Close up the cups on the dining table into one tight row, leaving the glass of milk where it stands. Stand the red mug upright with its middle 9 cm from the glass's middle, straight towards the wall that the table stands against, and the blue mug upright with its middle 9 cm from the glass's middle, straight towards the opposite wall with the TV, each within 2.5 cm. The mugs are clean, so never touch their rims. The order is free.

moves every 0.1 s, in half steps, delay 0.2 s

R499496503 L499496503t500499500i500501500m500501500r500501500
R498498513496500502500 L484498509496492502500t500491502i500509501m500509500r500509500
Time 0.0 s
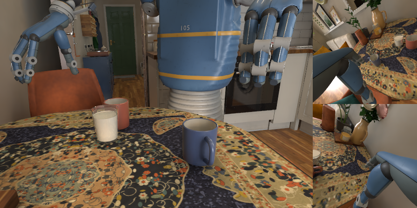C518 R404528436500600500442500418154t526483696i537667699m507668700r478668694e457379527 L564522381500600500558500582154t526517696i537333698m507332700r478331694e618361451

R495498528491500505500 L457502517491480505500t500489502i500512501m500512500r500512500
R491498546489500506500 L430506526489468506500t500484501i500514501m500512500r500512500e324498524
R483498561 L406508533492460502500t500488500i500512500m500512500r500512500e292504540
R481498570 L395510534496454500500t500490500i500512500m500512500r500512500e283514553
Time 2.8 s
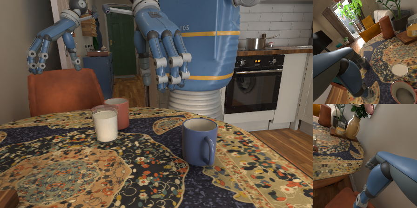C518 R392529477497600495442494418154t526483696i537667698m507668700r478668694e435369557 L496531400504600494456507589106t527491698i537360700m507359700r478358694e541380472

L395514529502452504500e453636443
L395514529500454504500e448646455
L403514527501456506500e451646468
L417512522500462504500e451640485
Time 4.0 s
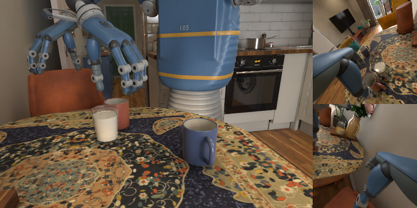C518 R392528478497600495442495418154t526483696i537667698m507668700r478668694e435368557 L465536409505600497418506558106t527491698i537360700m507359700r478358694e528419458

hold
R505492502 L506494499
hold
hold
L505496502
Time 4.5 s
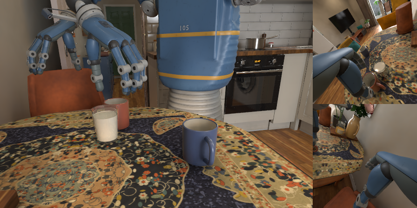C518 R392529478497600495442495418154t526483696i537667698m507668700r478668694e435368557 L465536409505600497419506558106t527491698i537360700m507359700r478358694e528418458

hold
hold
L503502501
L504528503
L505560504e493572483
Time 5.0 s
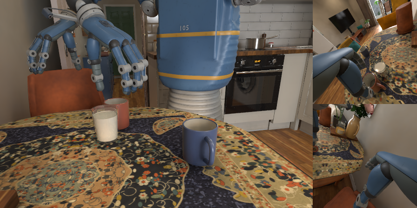C518 R392528478497600495442495418154t526483696i537667698m507668700r478668694e435368557 L465536409505600497419506558106t527491698i537360700m507359700r478358694e528418458

L506588506e489592483
L505602504t500497500i500504500m500504500r500504500
L504596503t500489500i500511500m500512500r500512500
L504578503i500511500m500512500r500512500
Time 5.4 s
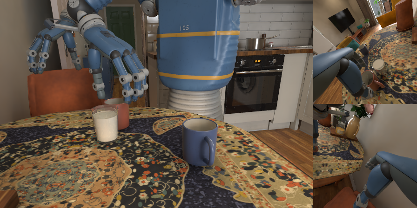C518 R392528478497600495442495418154t526483696i537667698m507668700r478668694e435368557 L465545409505600497419506558106t527491698i537360700m507359700r478358694e527424456

L504548503t500490500i500512500m500512500r500512500
L504524503t500491500i500511500m500511500r500511500
Lt499491500i500505500m500505500r500505500
Lt499492500i500501500m500505500r500505500
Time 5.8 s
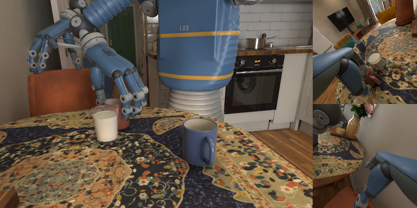C518 R392528478497600495442495418154t526483696i537667698m507668700r478668694e435368557 L465557409505600497418506557084t527481698i537371700m507372700r478371694e526435456

Lt500502500i500501500m500499500r500504500
Lt501498499i500505499m500501499
Lt501493499i500508499m500503499
Lt501491499
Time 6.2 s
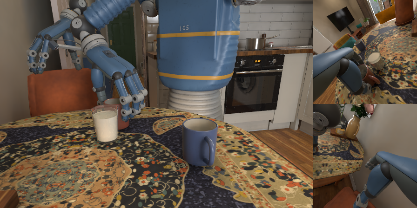C518 R392528478497600495442495418154t526483696i537667698m507668700r478668694e435368557 L465558409505600497418506558073t526475698i537376700m507377700r478380694e526435456

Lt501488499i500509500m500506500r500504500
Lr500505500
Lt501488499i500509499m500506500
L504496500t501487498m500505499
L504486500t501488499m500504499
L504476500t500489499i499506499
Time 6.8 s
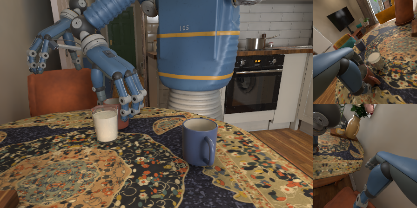C518 R392528478497600495442495418154t526483696i537667698m507668700r478668694e435368557 L465558409505600497419506558070t527475698i537380700m507380700r478385694e526435456

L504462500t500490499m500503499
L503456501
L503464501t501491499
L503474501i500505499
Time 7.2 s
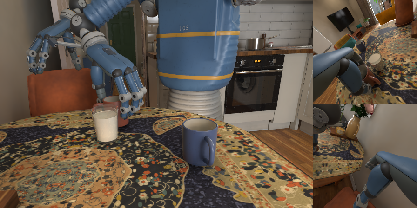C518 R392528478497600495442495418154t526483696i537667698m507668700r478668694e435368557 L465555409505600497419506558070t527476698i537380700m507380700r478386694e526434455

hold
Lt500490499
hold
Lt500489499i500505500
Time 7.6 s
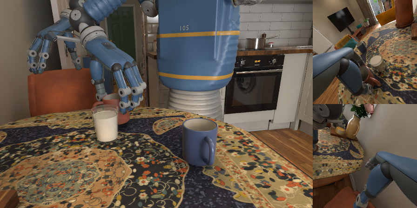C518 R392528478497600495442495418154t526483696i537667698m507668700r478668694e435368557 L465552409505600497419506558070t527476698i537381699m507380700r478386694e527431455

hold
hold
L486496525501510502500t499490499
L463496549501522502500e485518515
L431494569501534502500t499491499e479534520
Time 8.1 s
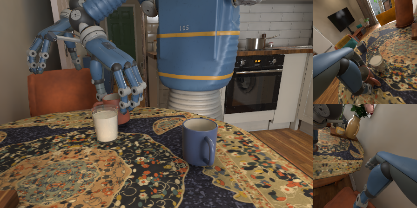C518 R392528478497600495442495418154t526483696i537667698m507668700r478668694e435368557 L465552409505600497419506558070t527475698i537381700m507379700r478386694e527431455

L405492572498542501500t500492499i500504499e469554531
L385494553498544501500e465576540
L374494527499546503500e457586551
Re493510492 L374494491500546504500t500490499e461600550
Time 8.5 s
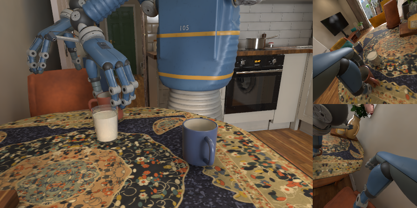C518 R392528478497600495442495418154t526483696i537667698m507668700r478668694e435368557 L458552416504600497426505567070t526475698i537381700m507379700r478386694e525432458

L381494457500548504500t501489499i499505499
L402492423500548504500m501505499
L426492397498550505500
L459492377497550506500
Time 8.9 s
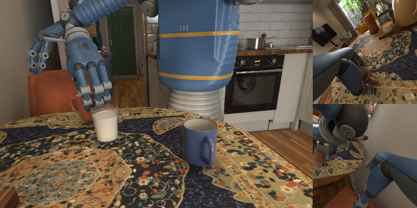C518 R392528478497600495442495418154t526483696i537667698m507668700r478668694e435368557 L438551420505600496445506583070t526476698i537381700m507379700r478386694e518445466

L489492365495550507500t500489499
L521492366496546509500
L549492376498542508500
L568494399497530506500
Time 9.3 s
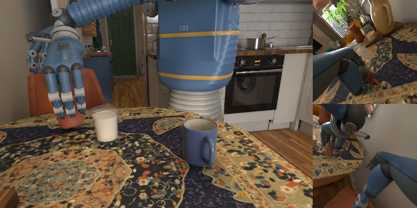C518 R392528478497600495442495418154t526483696i537667698m507668700r478668694e436368557 L426552402504600497472504596070t527476698i537381699m507379700r478386694e518452465

L579500423498518505500
L566514450
L548526472
L527524487
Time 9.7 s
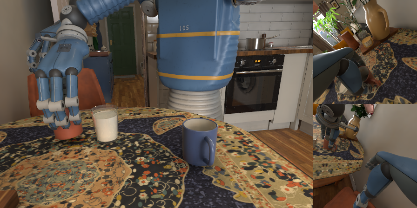C518 R392528478497600495442495418154t526483696i537667698m507668700r478668694e435368557 L433552386501600495490505599070t527476698i537381699m507379700r478386694e531442448

hold
hold
R503496501 L506500499
hold
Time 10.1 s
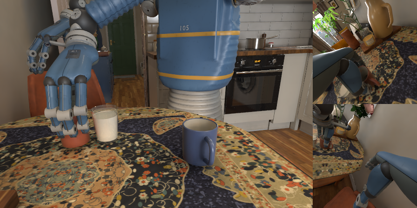C518 R392528478497600495442495418154t526483696i537667698m507668700r478668694e435368558 L439556381499600495492505600070t526476698i537381699m507379700r478386694e536441443

hold
L504500500t501494500i500503500m500503500
Lt500499500i500501500m500501500
Lt500501500i500499500m500499500r500498500
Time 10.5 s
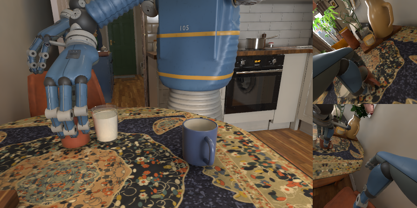C518 R392528478497600495442495418154t526483696i537667698m507668700r478668694e435368557 L440556381499600495492505600070t526476698i537381699m507379700r478386694e536441443

Lt500503500i500497500m500497500r500497500
Lt500503500i500496500m500496500r500495500
Lt500506500i500491500m500492500r500490500
Lt500511500i500485500m500486499r500482500
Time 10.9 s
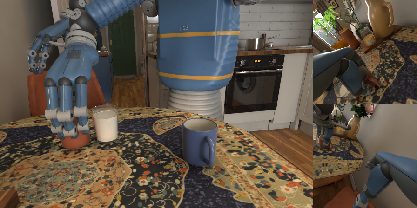C518 R392528478497600495442495418154t526483696i537667698m507668700r478668694e435368557 L440556380500600495492505600072t526477698i537380700m507378700r478385694e536441443

Lt500508500m500489499r500482500
hold
hold
hold
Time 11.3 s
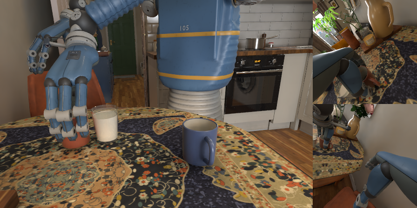C518 R392528478497600495442495418154t526483696i537667698m507668700r478668694e435368557 L440556380500600495492505600096t526487698i537365700m507365700r478367694e536441443

hold
Lt500499500
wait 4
L504496503
hold
hold
L504466503t501504500i500496500m500496500r500496500
L505432502502500499500
L506394499502498499500
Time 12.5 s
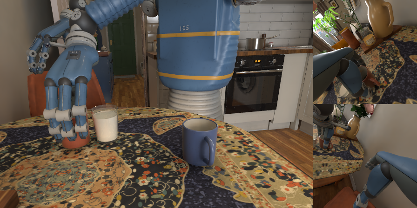C518 R392528478497600495442495418154t526483696i537667698m507668700r478668694e435368557 L440556381500600495492505600098t526487698i537363700m507363699r478362694e536441443

L513372500502494499500
L539374493502480499500t500501500
L571392484502468499500
L606430473502456499500e533470477
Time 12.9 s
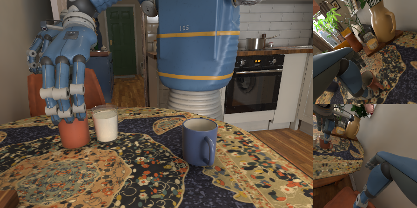C518 R392528478497600495442495418154t526483696i537667698m507668700r478668694e435368558 L440541380500600494490505599105t527491698i537360700m507360699r478359694e538433442

L630466466502452499500e540490465
L643492462504450498500e545500462
L649504460503450496500e547508461
L651508459503450496500e546508464
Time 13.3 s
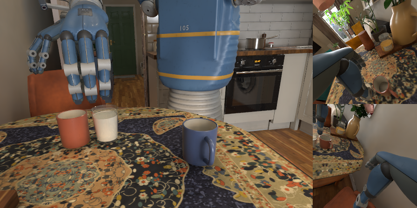C518 R392528478497600495442495418154t526483696i537667698m507668700r478668694e435368557 L456531376500600494468506595106t527491698i537360700m507360699r478359694e545423438

L650510462503450496500
L652510461503450496500
L652510461503448496500
L653512458503448496500
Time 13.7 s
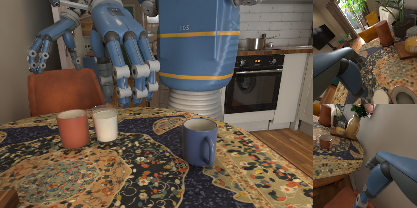C518 R392528478497600495442495418154t526483696i537667698m507668700r478668694e435368558 L478532370501600495444505583106t527491698i537360700m507360699r478359694e555420432

L651512459503450496500
L647512461503450496500
L641510462501454497500
L626510468501458497500
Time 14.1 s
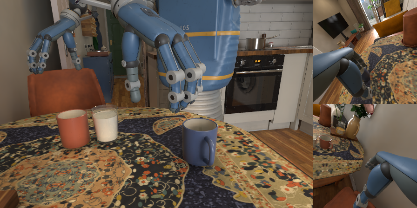C518 R392528478497600495442495418154t526483696i537667698m507668700r478668694e434368558 L501534364503600496424504564106t527491698i537360700m507360699r478359694e565419426

L606508473501464497500
L571504484
L541502492
L518498499501494497500
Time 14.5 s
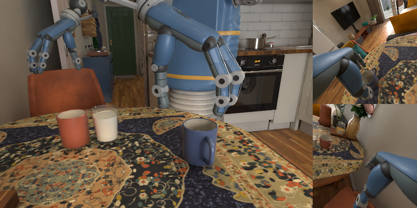C518 R392528478497600495442495418154t526483696i537667698m507668700r478668694e434368558 L518536359503600497412504548106t527491698i537360700m507360699r478359694e575420421

L507498501
hold
hold
L503528501499500498500
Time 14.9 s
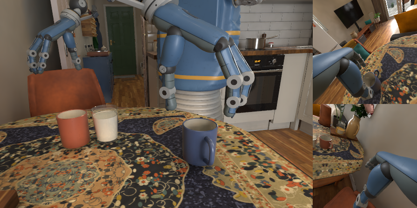C518 R392528478497600495442495418154t526483696i537667698m507668700r478668694e435368558 L523536358504600498410504543106t527491698i537360700m507360699r478359694e577421420

L504558503
L504588503499500498500
L504600503t500495500i500505500m500504500r500504500
L503592501t500488500i500513500m500512500r500512500
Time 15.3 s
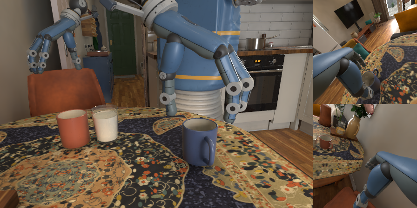C518 R392528478497600495442495418154t526483696i537667698m507668700r478668694e435368558 L523541358505600498410505542106t527491698i537360700m507360699r478359694e576423420

L504576503t500488500m500512500r500512500
L504548503t500489500i500512500m500512500r500512500
L504524503t500490500i500505500m500511500r500511500
Lt500491500i500505500m500505500r500505500
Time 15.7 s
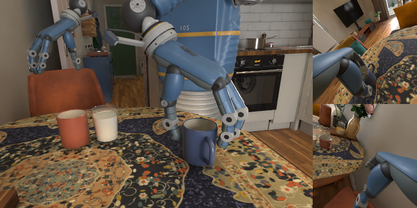C518 R392528478497600495442495418154t526483696i537667698m507668700r478668694e435368558 L523556358506600498410506542083t527480698i537372700m507371699r478370694e572433419

Lt500498500i500505500m500505500r500505500
Lt500501500i500502500m500500499r500504500
Lt500496499i500503499m500502499
Lt500490498i500505499m500502499
Lt500489499m500503500
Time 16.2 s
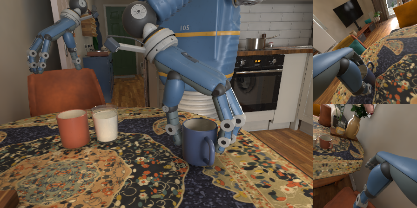C518 R392528478497600495442495418154t526483696i537667698m507668700r478668694e435368558 L524558358505600498410506542072t527475698i537377700m507378699r478379694e572435419

Lt500488499i500507500m500505500r500503500
Lm500506500
Lt501488499i500508500
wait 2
L501496502
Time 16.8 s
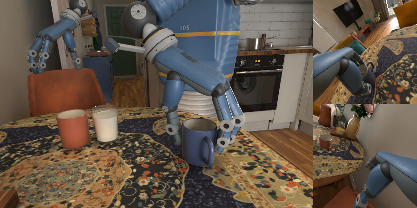C518 R392528478497600495442495418154t526483696i537667698m507668700r478668694e435368558 L523558358505600498410506543070t527474698i537379700m507379700r478384694e572435419

L501488502
L503480501
L503466501
L503454501t501489499i499506499
L501460502
L502472504
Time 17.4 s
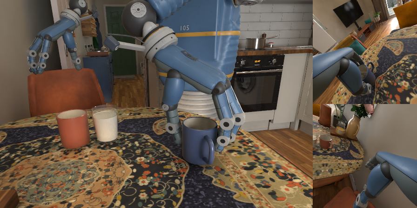C518 R392528477497600495442495418154t526483696i537667698m507668700r478668694e435368558 L524557357505600498410506542070t527474698i537379700m507379700r478384694e572434419

Li500506499m500504499
L501492502
hold
hold
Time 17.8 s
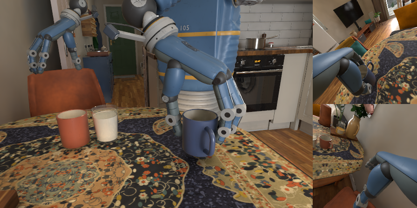C518 R392528478497600495442495418154t526483696i537667698m507668700r478668694e435368558 L524552358505600498410506543070t527474698i537379700m507379700r478384694e573431419

hold
hold
L501494502
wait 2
L477496524500510500500
L452496546501522502500
L424496573501534502500
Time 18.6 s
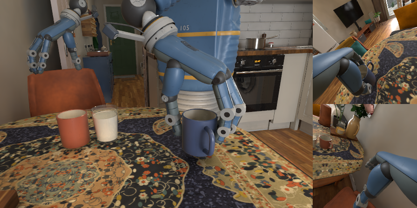C518 R392528478497600495442495418154t526483696i537667698m507668700r478668694e435368558 L523552358505600498410506543070t527474698i537379700m507379700r478384694e573431419

L407496589500540500500
L398498598500544500500
L393498601500544500500
L395498600500546500500
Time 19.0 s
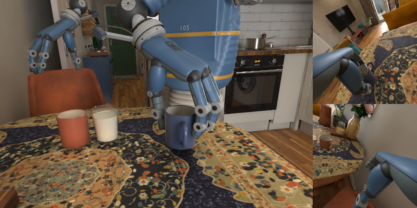C518 R392528478497600496442495418154t526483696i537667698m507668700r478668694e435368558 L514552366504600497417505555070t527474698i537379700m507379700r478384694e570428421

L398498598501544502500
L406502592501538502500
L419508578501528502500
L442520556
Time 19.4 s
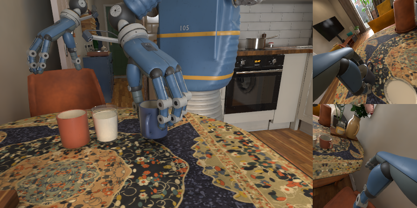C518 R392528478497600496442495418154t526483696i537667698m507668700r478668694e435368557 L495553383504600495435506576070t527474698i537379700m507379700r478384694e561425427

L464532538
L483528518
hold
L501502502
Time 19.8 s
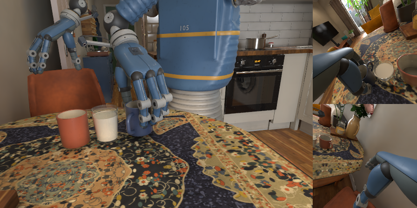C518 R392528478497600495442495418154t526483696i537667698m507668700r478668694e435368557 L485557392504600495443506582070t527474698i537379700m507379700r478384694e553426431

Lt499489499m501504499
R503496501
hold
L503498501t500491499i500504499m500503499
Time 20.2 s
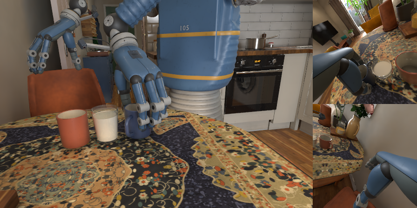C518 R392528478497600495442495418154t526483696i537667698m507668700r478668694e435368557 L484558393503600495443506582070t527474698i537379700m507379700r478384694e552428431

Lt500497500i500501500m500501500
L504498500500502500500t501501500i500499500m500499500r500499500
Lt501502500i500498500m500498500r500497500
Lt500503500i500496500m500496500r500496500
L503498501t500504500i500495500m500495500r500495500
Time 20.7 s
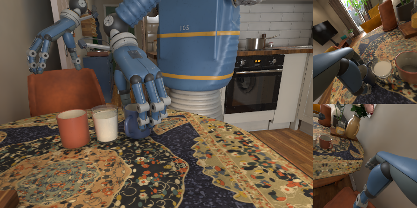C518 R392528478497600495442495418154t526483696i537667698m507668700r478668694e435368557 L484558393503600495443506582072t526476698i537378700m507378700r478383694e552428431

Lt500511500i500488500m500488500r500483500
Li500488500m500488500r500482500
Lt500507500
Li500497500
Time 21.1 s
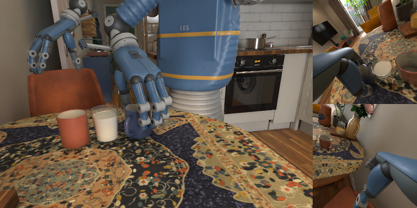C518 R392528478497600495442495418154t526483696i537667698m507668700r478668694e435368557 L484558393503600495444506582088t527483698i537369700m507369700r478371694e553428431

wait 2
L503492501t500502500i500497500m500497500r500497500
L503468501
L504436500501500502500t500503500i500496500m500496500r500496500
L504398500t500509500i500491500m500491500r500491500
